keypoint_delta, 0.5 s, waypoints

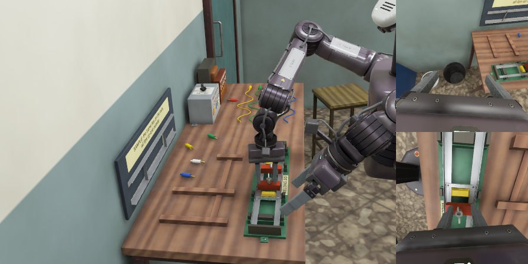R 155 781 1229, 0 100 0, -100 0 5, 40. L 155 552 797, -65 73 20, 37 8 93, 110. Base. Camera 854, -4 44 90, 100 9 0

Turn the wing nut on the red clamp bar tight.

R468500507500500504500500501 L499501499501499500501499500 B500500500
